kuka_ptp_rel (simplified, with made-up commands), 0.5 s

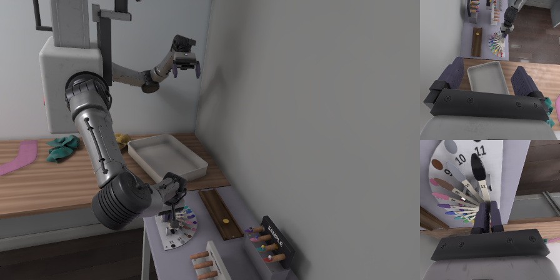R joints 25 75 -67 125 62 -58 134, 290 -332 870, -2 21 -98, -99 -10 0, 7. L joints 63 30 -30 114 -78 89 -19, 453 83 1306, -4 -80 -60, -100 8 -4, 94. Torso joints 436. Base. Camera 49 -1103 1614, 39 81 -45, 92 -36 14

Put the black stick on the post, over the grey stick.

R: PTP_REL {A1 -0.67, A2 -0.95, A3 -0.39, A4 -1.38, A5 -0.88, A6 0.77, A7 -0.27}
R: GRIP(0.0)
